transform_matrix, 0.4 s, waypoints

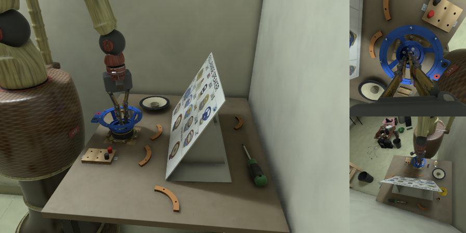R 394 48 63, 2 0 -100, -80 -60 -1, 7. Camera 828 -681 539, -26 83 -49, 95 30 -1
matrix: 0.598 -0.801 0.016 0.394 -0.802 -0.598 -0.001 0.048 0.011 -0.012 -1.000 0.063; gripper: 0.007

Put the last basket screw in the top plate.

matrix: 0.598 -0.801 0.016 0.394 -0.801 -0.598 -0.002 0.048 0.011 -0.012 -1.000 0.063; gripper: 0.023
